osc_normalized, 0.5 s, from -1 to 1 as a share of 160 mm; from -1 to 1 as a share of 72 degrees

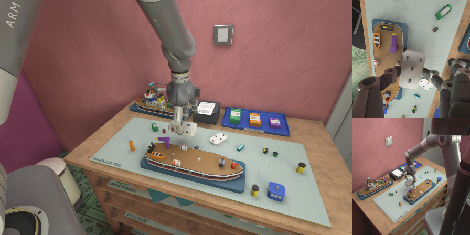R 571 131 130, 1 1 -100, 86 51 1, 46, tips 0 -36 175, 30 99 174, 0 34 177, -30 104 172. Base. Camera 191 -269 505, 56 64 -53, 73 -68 -5

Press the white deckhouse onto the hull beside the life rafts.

[-0.197, -0.601, -0.053, 0.006, 0.000, 0.029, 0.59, 0.000, 0.000, 0.000, 0.000, -0.008, 0.004, 0.000, 0.000, 0.000, 0.000, 0.000, 0.000, 0.000, 0.000, 0.000]
